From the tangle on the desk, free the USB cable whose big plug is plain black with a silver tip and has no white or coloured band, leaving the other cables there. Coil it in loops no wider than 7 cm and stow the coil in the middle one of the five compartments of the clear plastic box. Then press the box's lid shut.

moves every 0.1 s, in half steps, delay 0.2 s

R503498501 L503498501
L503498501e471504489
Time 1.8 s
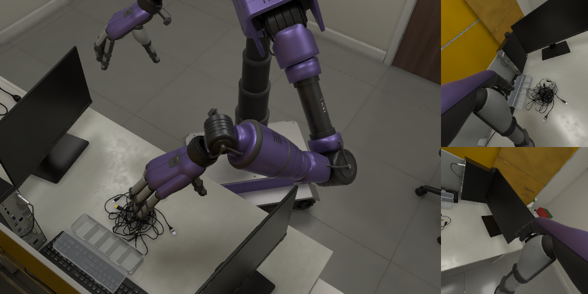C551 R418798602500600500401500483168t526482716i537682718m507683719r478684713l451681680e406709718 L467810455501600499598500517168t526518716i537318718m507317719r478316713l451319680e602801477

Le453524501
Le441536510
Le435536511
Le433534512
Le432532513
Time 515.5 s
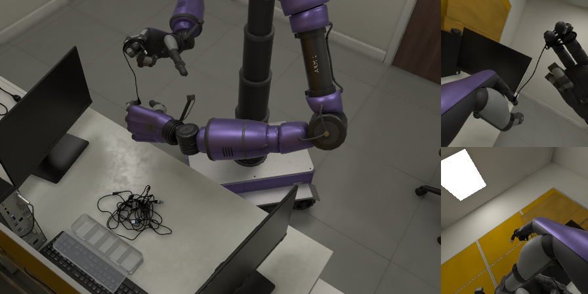C551 R451774575517486402417445493168t526482716i542685717m511683720r483571615l463568605e490783760 L433826571486547587599513509014t526447718i527390719m510424630r483430616l463432604e593766490

L500492496t500495499i501505499m499500498r500500499l501500499
L496486493t500497500i501502500m499500500r500500499l501500500
L493480488t500495499i501505499m499500499l500500499
Ri501504498 L490476487500500500500t501489497i502511497m499500495r500500495l500499496
L490476487t500499500i501501500m499500500r499500500l500500501
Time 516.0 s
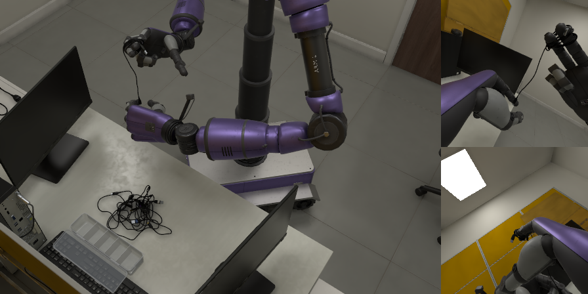C551 R451774575517486402417445493168t526482716i542685717m511683719r483571615l463568605e490783760 L432824570486547587599513509008t526443717i529393719m510424630r483430615l463432604e592765488

L492480491t500496499i501503499m499500497r500499497l501500498
Lt499505502i499494502m499500503r500500503l501501503
L502496499t500505501i501495501m498500502
Ri502506497 Li501494502
Li500497501
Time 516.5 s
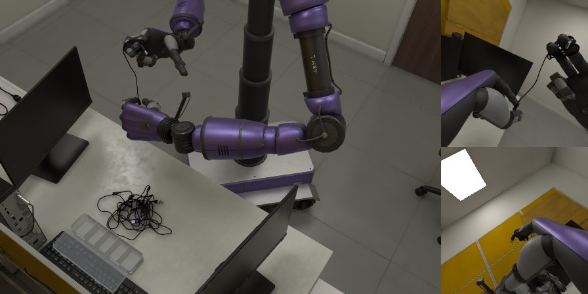C551 R451774575517486402417445493168t526482716i541684718m511683719r483571615l463568605e490783760 L430820567487547587599512508003t526440717i531396719m508424629r483430615l463432604e590763485

hold
Ri503507497 Lm499500500
Rm498503500 Li500499500
Ri503507497 Li501499500m498500500
hold
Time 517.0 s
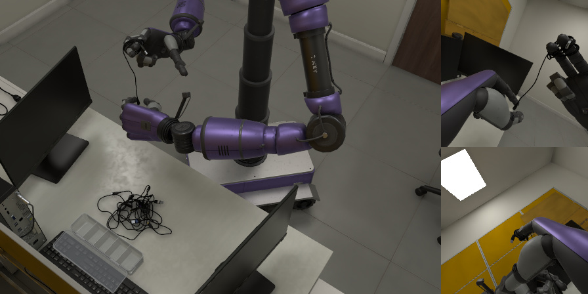C551 R451774575517486402417445493168t526482716i542685717m511683719r483571615l463568605e490783760 L430820567486547587599513509008t527443717i531394720m507423630r483430616l463432604e591763485

Ri502506497 Li501499500m498501500
hold
Lt500497500i501502500
L500500496t500496500
L499502489i501502500m498500499e468506495
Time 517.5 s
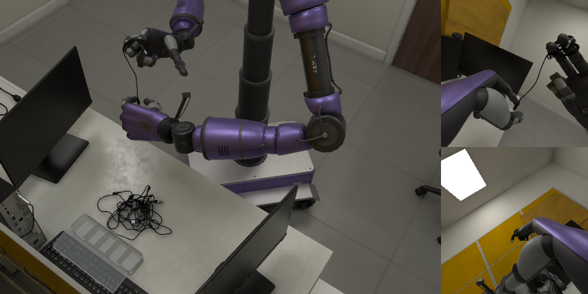C551 R451774575517486402417445493168t526482716i542686717m511684720r483571615l463568605e490783760 L430820567486547587599513509006t527442717i534396719m505423631r483430616l463432604e591763485

Rm499501499 Lt499497500i501502500
Ri502505497 L501498497t499497500
Lt500497500i501501500
Lt500496500i500501500m499500500
Li500501500
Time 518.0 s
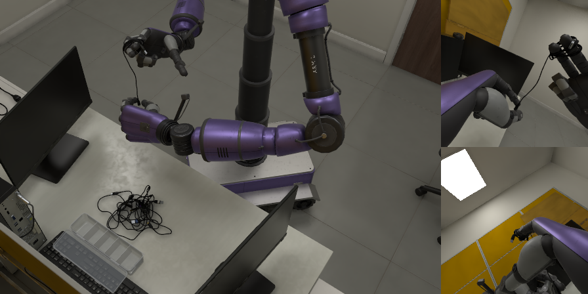C551 R451774575517486402417445493168t526482716i542686717m511683719r483571615l463568605e490783760 L429820566486547587599513509000t526437717i536399719m504424630r482430616l463432604e590763484

Lt500497500
Lt500497500i498501500m501500500
Lt500496500i497502500m502500500
Lt500496500i496499500m503500500
Rm499503500 Lt500499499i496500499m503500499
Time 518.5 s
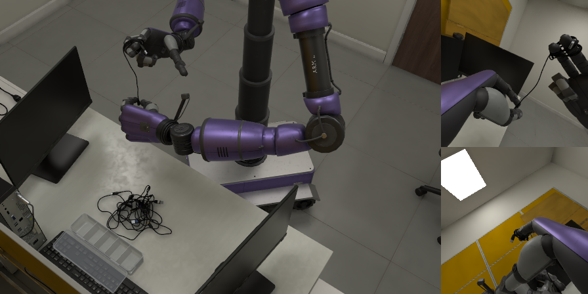C551 R451774575517486402417445493168t526482716i542685717m511683719r483571615l463568605e490783760 L429820566486547587599513509000t526433718i535400720m505424630r482430616l463432604e590763484

Lt501496498i498504498m503500496r500499497l500499497
Lt501494497i499508497m502501494r500500495l501499495
Lm502500494r500500495
Rm498502499 Lt501495499i499503499m501500494r500500495l501499496
Lm501500495r500499495l501499496
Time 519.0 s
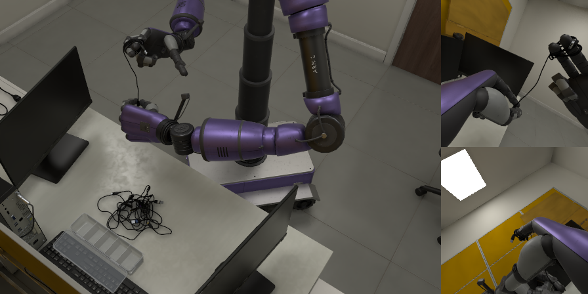C551 R451774575517486402417445493168t526482716i542685717m511684719r483571615l463568605e490783760 L429820566486547587599513509000t527428715i531405717m509424624r483430611l463431599e590763484

Ri502507497 Lt500504502i498495502m500500507r500500506l500501505
Lt500501502i498493502
Lm500500508
Lt500502500i499498500m501500502
Ri502504498 Lt500498499i499505499m501500499r500500499l501500499
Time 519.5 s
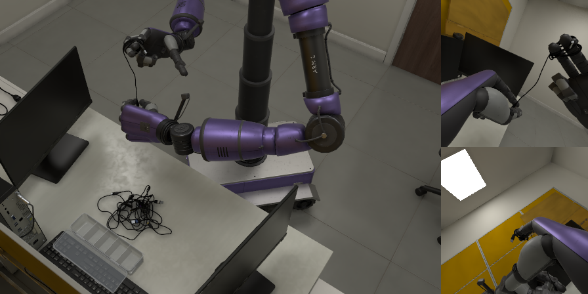C551 R451774575517486402417445493168t526482716i542687717m511684719r483571615l463568605e490783760 L429820566486547587599513509000t527429718i529398719m510424629r483430615l463432604e590763484

Rm499501500 Lt499500500i499499500m501500499r500500499l501500500
Lt500498501i500502501m500500501r499500500l500500501
Li500502501m500500501r500500501l500500501
Ri502505498
Li500506500
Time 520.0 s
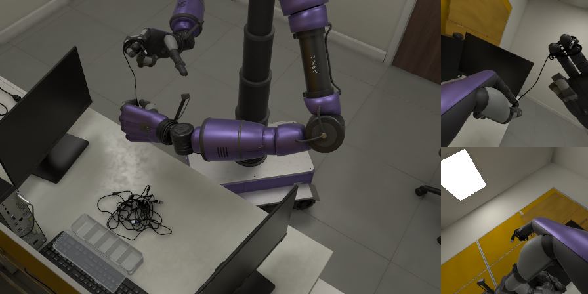C551 R451774575517486402417445493168t526482716i542686717m511683719r483571615l463568605e490783760 L429820566486547587599513509000t526428718i528401720m511424630r483430616l462432604e590763484

Li501506500
Ri501504498 Lt500499499i500502499
Ri501503498 Lt501494498i501504498m500500499r500500499l501500499
Ri501503498 Lt501489496i501506497m500500494r500500495l501499496
Lt501488497i502510497m500501494l501499495
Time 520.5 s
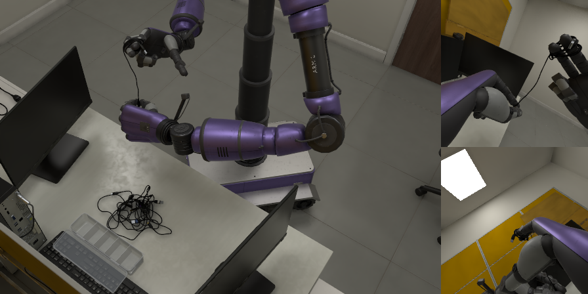C551 R451774575517486402417445493168t526482716i541685717m511683719r483571615l463568605e490783760 L429820566486547587599513509000t527428718i528405720m511424629r483430615l463432604e590763484

Lm500500494r500500495l501499495
Lm500500494r500500495l501499496
Ri502506497 Lt500497498i500505498m500500501r499500500l501500500
Lt500503500i499500500m500500504r500500504l500501503
L502498499t500511500i499492500m500500504r500500504l500501506
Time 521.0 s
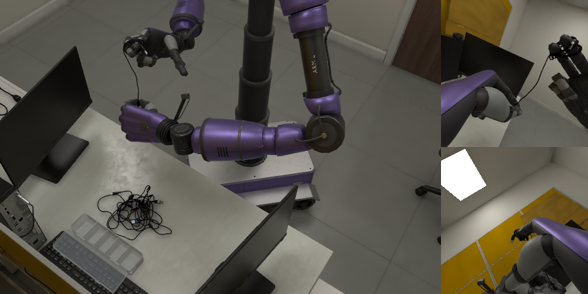C551 R451774575517486402417445493168t526482716i541684718m511683719r483571615l463568605e490783760 L429820566486547587599513509000t527427718i529405720m511424621r483430608l463430597e590763484

Ri502507497 Lt500514500i498487500m500500504r500500504l500501503
Rm499503500 Li499490500m500500504r500500503l500500503
Li499495500m500500504
Ri502506497
Lt500501500
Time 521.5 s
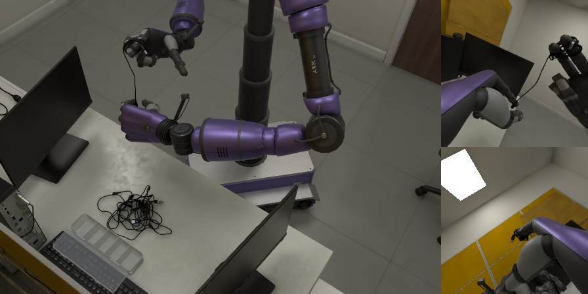C551 R451774575517486402417445493168t526482716i542686717m511684720r483571615l463568605e490783760 L429820565486547587599513509006t526441717i527394719m511424630r483430615l462432604e590763484

hold
Rm499501499 L499498498
Ri503506497 L496496497
L495496496
L495496496i501500500m499500500
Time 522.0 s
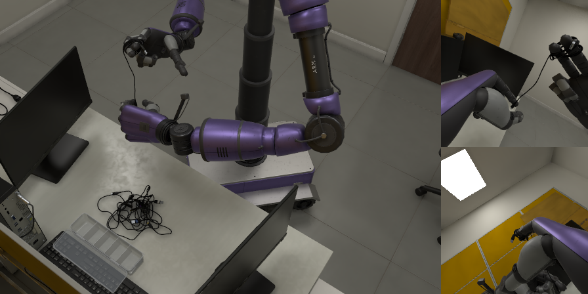C551 R451774575517486402417445493168t526482716i542686717m511683719r483571615l463568605e490783760 L428819565486547587599513509007t526442717i527394719m511424630r483430615l462432604e589763484

Ri502506497
hold
hold
hold
Rm498502500 L500500496
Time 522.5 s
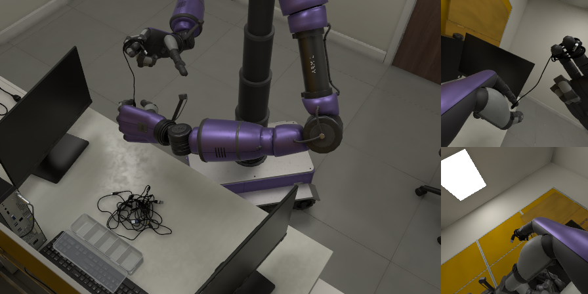C551 R451774575517486402417445493168t526482716i542686717m511683719r483571615l463568605e490783760 L427819565486547587599513509007t526442717i528395719m510424630r483430615l462432604e588763484

L495500491
L491498489
Rm498502499 L491498489
L494500490m499500500
L499500494
Ri502507497
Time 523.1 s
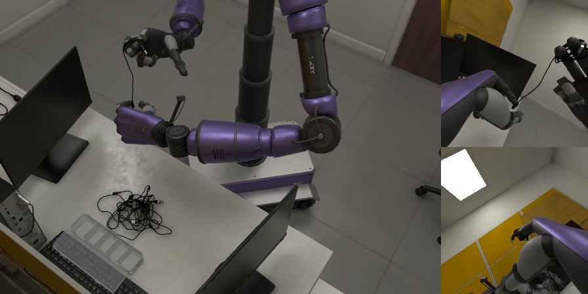C551 R451774575517486402417445493168t526482716i542686717m511683719r483571615l463568605e490783760 L425819562486547587599513508007t526442717i528395719m510424630r483430615l462432604e586763484

L502498499
Li500499500m499500500
hold
Ri501504498 Li501499500
Lm499500499
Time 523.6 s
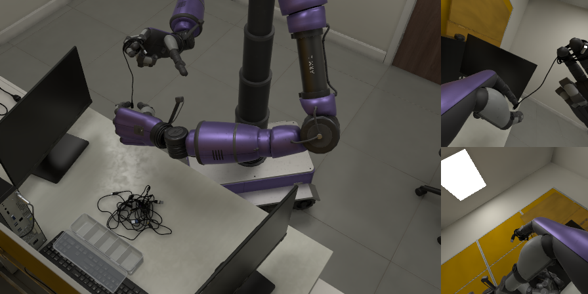C551 R451774575517486402417445493168t526482716i542687717m511683719r483571615l463568605e490783760 L424819561486547587599513509007t526442717i529395719m509423630r483430615l462432604e586763484

L504498495m498501499
Ri502505498m499502500 L504498491i501499500
L504498491
Lm499501500
Ri502503498m499501500 Lm499500500
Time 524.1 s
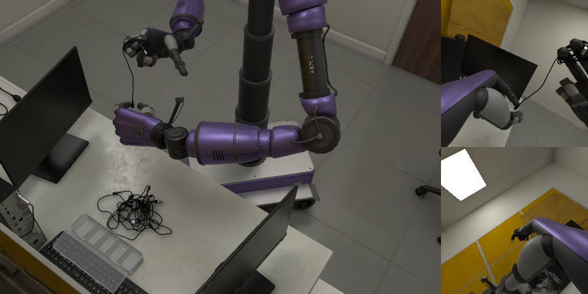C551 R451774575517486402417445493168t526482716i541687717m511684719r483571615l463568605e490783760 L425819560486547587599513509006t526442717i531396719m508423630r483430615l462432604e586763484

Li500498501m498500500
Ri502502499 Lm498500499
Ri502504498m499501500 Li501498500
Lt500495500i501503500
Li501502500
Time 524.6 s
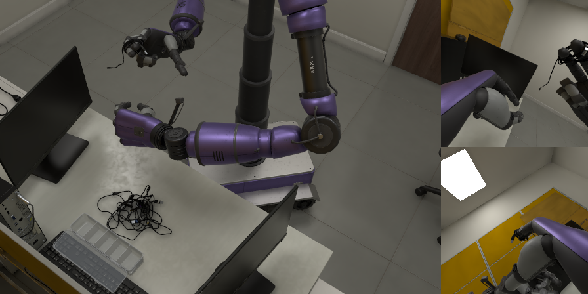C551 R451774575517486402417445493168t526482716i542685717m511683719r483571615l463568605e490783760 L425819560486547587599513509007t526442718i532395720m506423631r483430615l462432604e586763484

Li501501501m499501499
Ri502506497 Lt500496500i501503500m498500500
Ri503507497 Lt500496500i501503500
Lt500496500i501504500
Lt500496500i501503500m499500500
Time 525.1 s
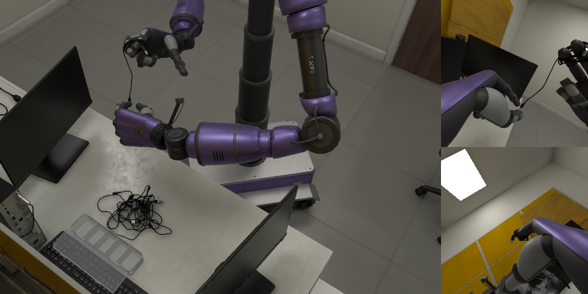C551 R451774575517486402417445493168t526482716i542684718m511682720r483571615l463568605e490783760 L425819560486547587599513509000t527435718i535400720m504424630r483430615l462432604e586763484

Ri502507497m498503499 Lt499496500i501503500
Lt500496500i501503500m499500500
Lt500496500i501503500
Lt500497500i500503500
Li500503500
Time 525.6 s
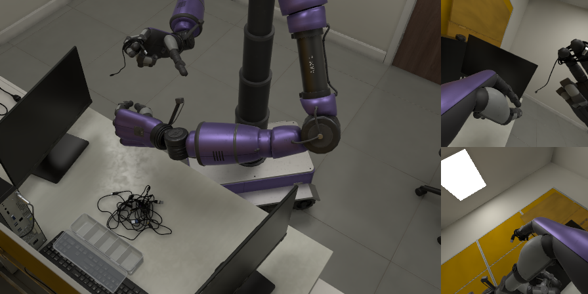C551 R451774575517486402417445493168t526482716i542687717m511683719r483571615l463568605e490783760 L425819560486547587599513509000t526430718i536404720m503424630r483430615l462432604e586763484

Li500503500
Ri502505498 Lt500496499i500502499m500500499
Ri502504498 Lt501487496i501511496m500500496r500499496l501500497
Lt502478492i503520492m500501494r500500495l501499495
Rm499501500 Lt501486495i501512495m500501494r500500495l502499495
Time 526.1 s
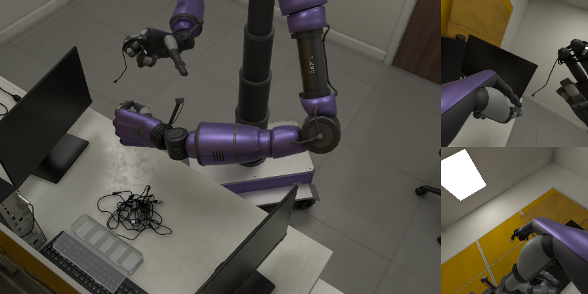C551 R451774575517486402417445493168t526482716i542687717m511684719r483571615l463568605e490783760 L425819560486547587599513509000t526428718i537407720m503423630r483430615l462432604e586763484

Ri502504498 Lt500495498i496503498m500501494r500500495l502499496
Lt501503501i493496501m500501494r500499495l501499496
Lm500500494r499499495l500499496
Ri502506497 Li499499500r499499496l500499496
Lm500498497r499498498l500500499
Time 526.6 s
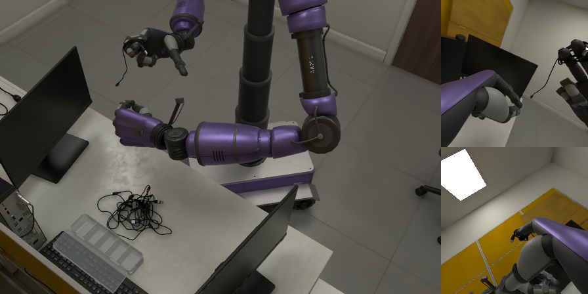C551 R451774575517486402417445493168t526482716i542684718m511683719r483571615l463568605e490783760 L425819560486547587599513509000t522423716i538408719m504425620r483429607l463430596e586763484

Ri502507497 Lt503501500m500499500r500498500
Lr500499501l500501501
Lm500500502l501500501
Lr500500501
Ll501500501
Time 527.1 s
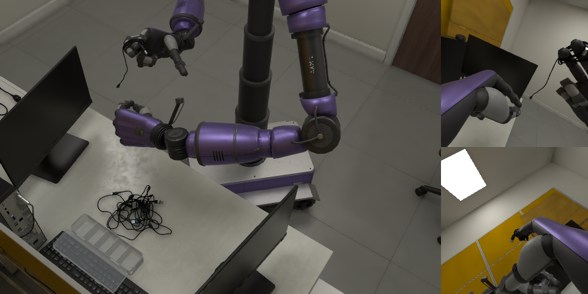C551 R451774575517486402417445493168t526482716i542686717m511683719r483571615l463568605e490783760 L425819560486547587599513509000t524426716i537407719m504423618r483428605l462430595e586763484

hold
hold
Lt502499500
Li499501500
Rm498502499
